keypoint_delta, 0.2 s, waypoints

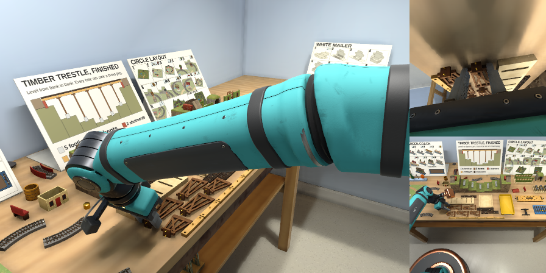R -127 427 557, 23 87 44, -89 0 46, 33. Base. Camera 445, 0 38 92, 100 1 0

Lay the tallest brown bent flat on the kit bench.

R500501501514500493487501507 B500500500
